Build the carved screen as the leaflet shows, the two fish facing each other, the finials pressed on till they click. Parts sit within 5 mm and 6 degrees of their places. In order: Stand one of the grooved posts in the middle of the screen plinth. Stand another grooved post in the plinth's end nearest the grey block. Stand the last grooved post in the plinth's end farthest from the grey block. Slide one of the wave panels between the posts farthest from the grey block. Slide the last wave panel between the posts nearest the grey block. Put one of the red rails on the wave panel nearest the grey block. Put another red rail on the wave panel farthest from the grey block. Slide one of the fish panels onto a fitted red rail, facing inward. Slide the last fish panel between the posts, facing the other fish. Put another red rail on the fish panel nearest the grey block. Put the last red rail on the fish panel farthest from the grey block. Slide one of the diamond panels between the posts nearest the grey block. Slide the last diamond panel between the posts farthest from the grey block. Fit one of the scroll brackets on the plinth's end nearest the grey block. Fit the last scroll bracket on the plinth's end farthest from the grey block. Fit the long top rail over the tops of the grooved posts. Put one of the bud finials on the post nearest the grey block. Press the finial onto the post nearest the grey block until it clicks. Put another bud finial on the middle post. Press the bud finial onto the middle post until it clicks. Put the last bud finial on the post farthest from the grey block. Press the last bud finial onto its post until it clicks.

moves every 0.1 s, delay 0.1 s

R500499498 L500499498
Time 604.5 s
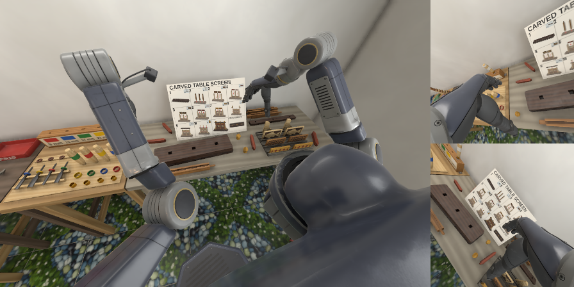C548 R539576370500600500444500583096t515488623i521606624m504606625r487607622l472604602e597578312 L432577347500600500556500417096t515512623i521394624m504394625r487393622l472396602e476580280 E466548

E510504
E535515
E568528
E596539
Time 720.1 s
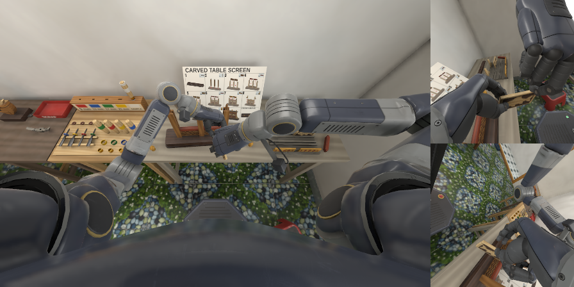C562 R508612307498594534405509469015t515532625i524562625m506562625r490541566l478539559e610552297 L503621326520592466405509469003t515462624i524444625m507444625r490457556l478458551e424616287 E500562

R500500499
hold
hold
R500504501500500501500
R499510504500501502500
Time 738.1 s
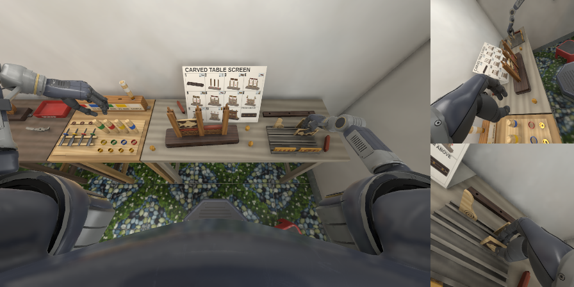C562 R621661359500600500502500600005t515535625i524556626m506556626r490540566l478539560e619589258 L395601340508600503408509463020t515470625i524436625m507436626r490460566l479461559e380584264 E500562

Rt501508498i499497499m500498499l501500499
Rt501514496i498495498m500497498r500501498l501500497
Rt502519493i498493497m499495496r500500497
Rt502516494i498492497m499493496r500500497l501500497
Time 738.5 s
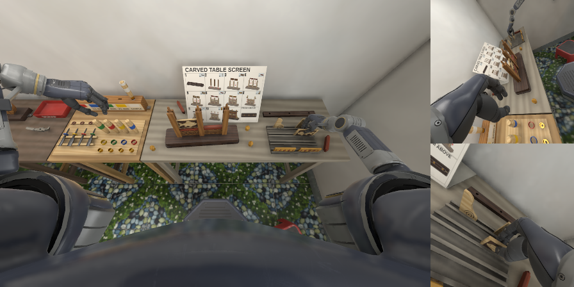C562 R621661359500600500502500600003t515537625i524555626m506556626r490540564l479539558e619589258 L395601340508600503408509463020t515470625i524436625m507436626r490460566l479461559e380584264 E500562

R499493499r500500497l501500497
R499482499i498491497r500500497
R493471499r500500497l500500498
R483464498e509481498
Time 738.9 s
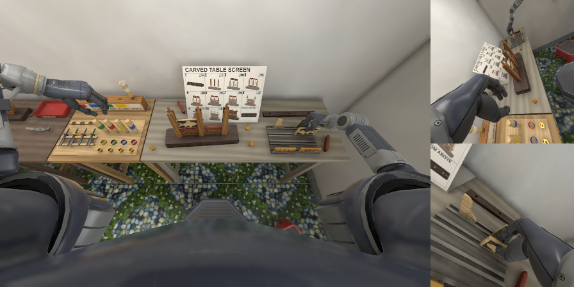C562 R620654359500600500502500600003t515537624i524555626m506556625r490540560l479539555e620586257 L395601340508600503408509463020t515470625i524436625m507436626r490460566l479461559e380584264 E500562

R474460498500499500500r500501497l500500498
R469458499
R467458499
R466458499499499500500r499501499l500501499e505479508
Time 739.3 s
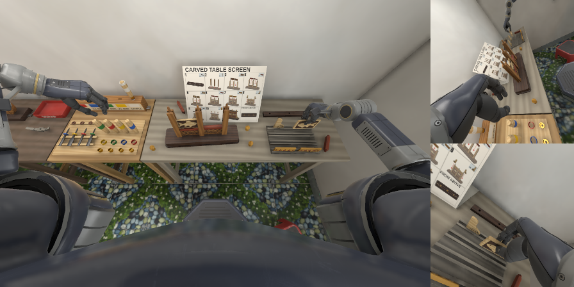C562 R609639359500600500501500600003t515537625i524555626m506556625r491541558l479539553e623579256 L395601340508600503408509463020t515470625i524436625m507436626r490460566l479460559e380584265 E500562

R466458499e505477511
R466457499500499501500e504478511
R466458499500499501500r500501499l500501499e502480514
R467458499500499500500e501478516
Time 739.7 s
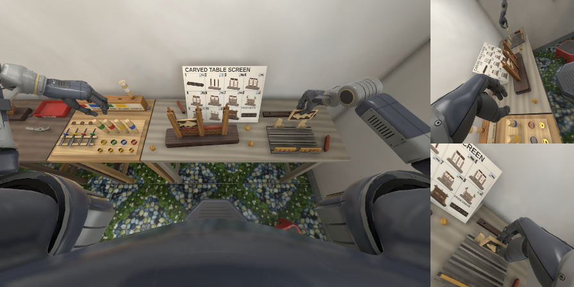C562 R592618359500600500499500600003t515537624i524555626m506556625r490541557l478541552e626568261 L395601340508600503408509463020t515470625i524436625m507436626r490460566l479461559e380584264 E500562

R467458499500499500500e499476520
R466458499e497476522
R466458499e496476522
R467458498500499500500e494475523 Le500500501
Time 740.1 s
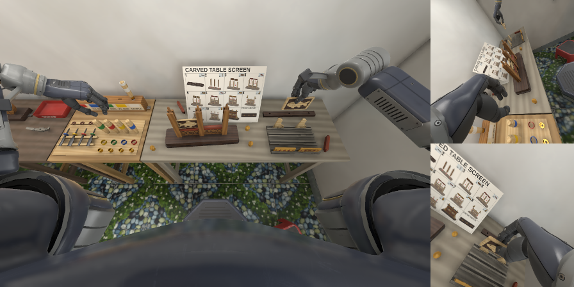C562 R579602359500600500499500600003t515537624i524555626m506556625r490542556l478541551e625561267 L395601340508600503408509463020t515470625i524436625m507436626r490460566l479461559e380584264 E500562

R466461498e492476524
R464465499500499500500e490476525
R463470499e487478527
R461477499500499501500e485481527
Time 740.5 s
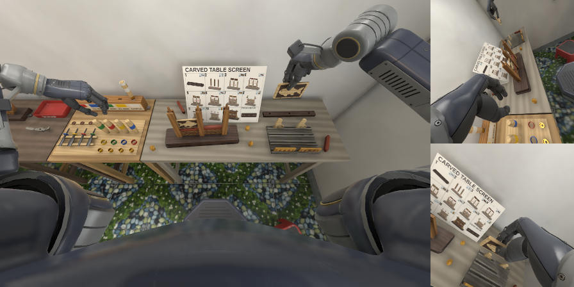C562 R562585359501600500497500600003t515537624i524555626m506556625r490542556l478541551e621547280 L395601340508600503408509463020t515470625i524436625m507436626r490460566l479461559e380584264 E500562

R459485499500499501500e483488529
R457492498500499500500e479502535
R455499498500499500500
R453506499
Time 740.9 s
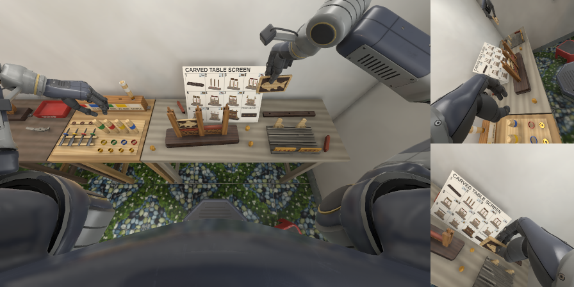C562 R545580359500600500496500600003t515537624i524555626m506556625r490542556l478541551e615544290 L395601340508600503408509463020t515470625i524436625m507436626r490460566l479460559e380584264 E500562

R452510499500499500500
R450513498e467498532
R450516498500499500500e462498531
R450516498e460500529
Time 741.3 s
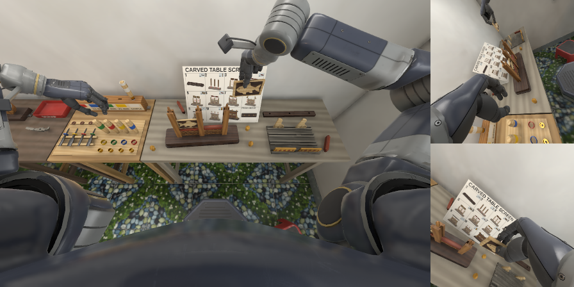C562 R520586359500600500495500600003t515537624i524555626m506556625r490542556l478541551e597544308 L395601340508600503408509463020t515470625i524436625m507436626r490460566l479460559e380584264 E500562

R450515498e458504527
R450515498500499501500e455506524
R456514498e461505518
R467510498
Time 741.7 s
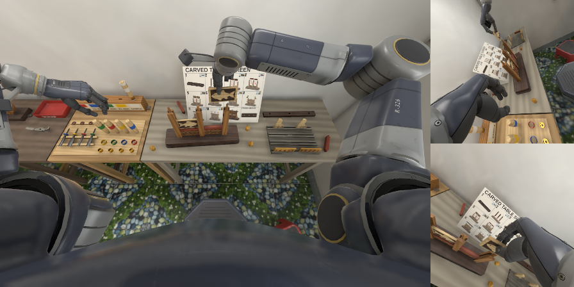C562 R499593358500600499493501600003t515537624i524555626m506556625r490542556l478541551e579545318 L395601340508600503408509463020t515470625i524436625m507436626r490460566l479460559e380584264 E500562

R480506498501500500500
R493502499
hold
hold
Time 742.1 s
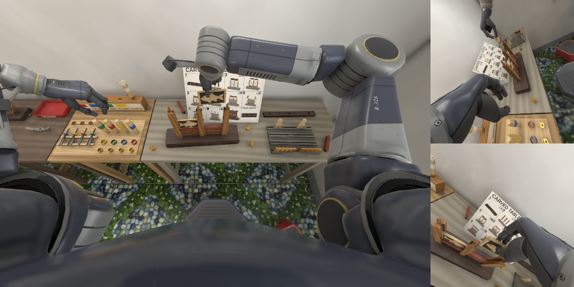C562 R493595358500600500494500600003t515537624i524555626m506556625r490542556l478541551e574546320 L395601340508600503408509463020t515470625i524436625m507436626r490460566l479460559e380584264 E500562

hold
hold
hold
R502499498
hold
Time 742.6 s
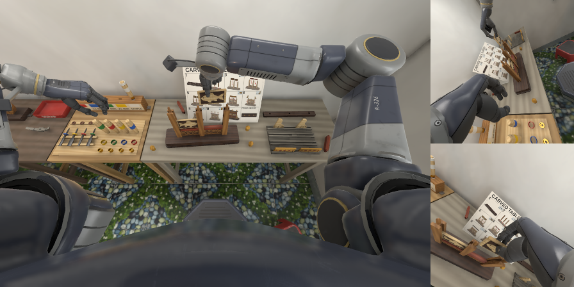C562 R493595358500600500493500600003t515537624i524555626m506556625r490542556l478541551e574546320 L395601340508600503408509463020t515470625i524436625m507436626r490460566l479460559e380584264 E500562

hold
hold
hold
R501503499501500501500
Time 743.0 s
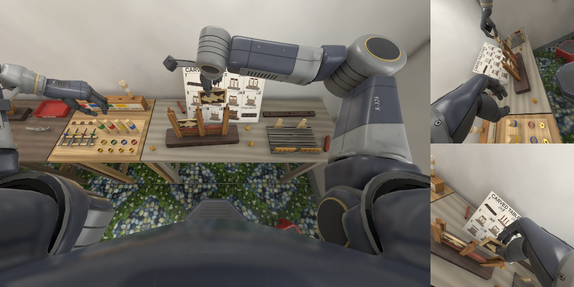C562 R494595358500600500494500600003t515537624i524555626m506556625r490542556l478541551e574546320 L395601340508600503408509463020t515470625i524436625m507436626r490460566l479460559e380584264 E500562

R501506500i498490496m500493497r500501499l500501500
R502508500502501501500
R501509500
R501512499501501501500
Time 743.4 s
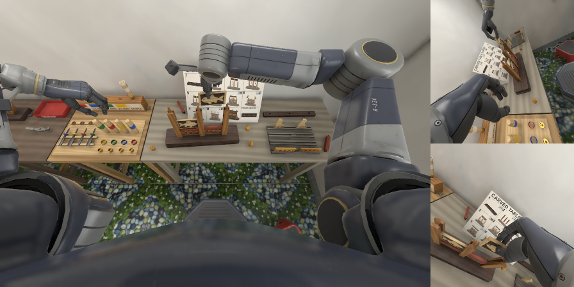C562 R494598359499600502494498600003t515537625i525554626m507556625r490543556l478542551e575549320 L395601340508600503408509463020t515470625i524436625m507436626r490460566l479460559e380584264 E500562

R501516499
R501516499e501505500
R501514498e501503500
R501509499e501504500
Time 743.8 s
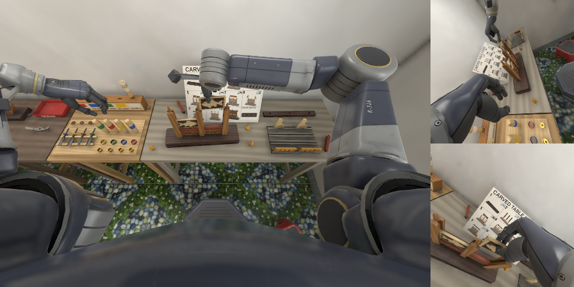C562 R494604359498600503495497600003t515537625i525554626m507556625r490543556l478542551e575550320 L395600340508600503408509463020t515470625i524436625m507436626r490460566l479460559e380583264 E500562

R501506499e500505501 Le500497500
hold
hold
hold
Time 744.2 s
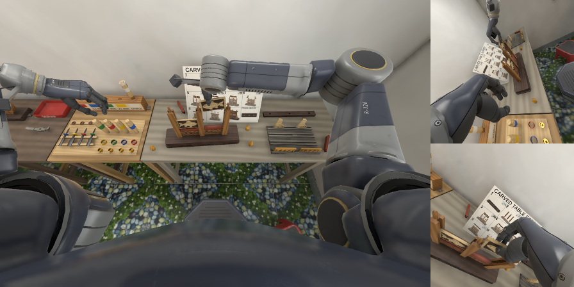C562 R494607359498600503495497600003t515537625i525554626m507555625r490543556l478542551e575552321 L395601340508600503408509463020t515470625i524436625m507436626r490460566l479460559e380583264 E500562

R501500499
R501499499
R501494499
R501488499t503515495i497491496
R502488499
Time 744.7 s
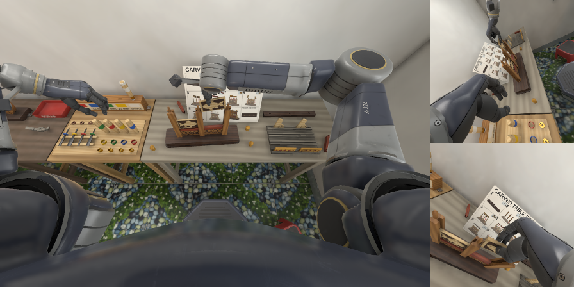C562 R494605359498600503495497600003t515537625i525554626m507556625r490543556l478542551e575551321 L395601340508600503408509463020t515470625i524436625m507436626r490460566l479461559e380583264 E500562

R502491499
R501495498
hold
R501499499
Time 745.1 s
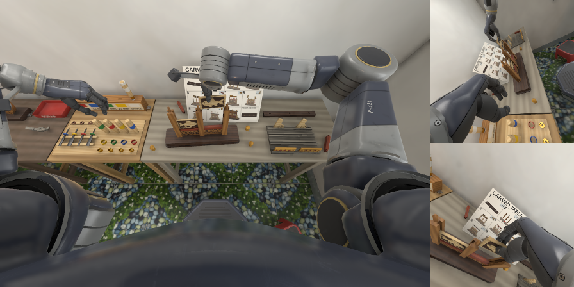C562 R494602359498600503495497600003t515537625i524554625m507556625r490543556l478542551e575550320 L395601340508600503408509463020t515470625i524436625m507436626r490460566l479460559e380583264 E500562

hold
hold
R501500499500501501500
R501500499500502501500
R502501499
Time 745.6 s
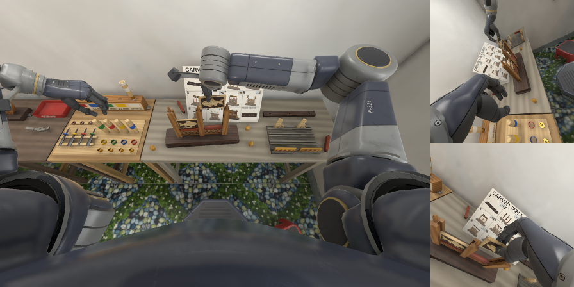C562 R494602359497600502496497600003t515537625i524554625m507556625r490543556l478542551e575551320 L395601340508600503408509463020t515470625i524436625m507436626r490460566l479461559e380583264 E500562

R501502499499501500500
R501506499
R501509499500501500500
R501508499
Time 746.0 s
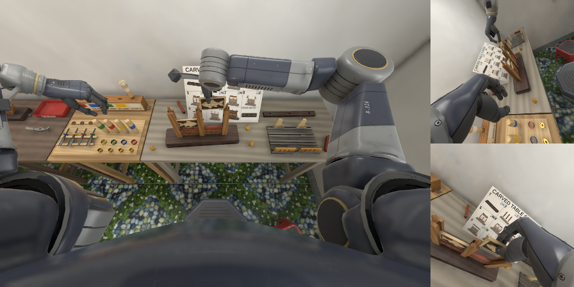C562 R494604359498600501498499600003t515537625i524554625m507556625r490543556l478542551e575552321 L395601340508600503408509463020t515470625i524436625m507436626r490460566l479460559e380583264 E500562

R501506499
hold
hold
hold
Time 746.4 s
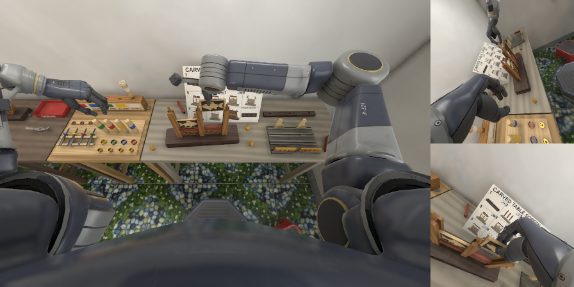C562 R494607359498600502498498600003t515537625i524554625m507555625r490543556l478542551e574553321 L395601340508600503408509463020t515470625i524436625m507436626r490460566l479461559e380583264 E500562

R501516499e500505501
R501533499e500514500
R501540499e498521500
R501539499e499522499
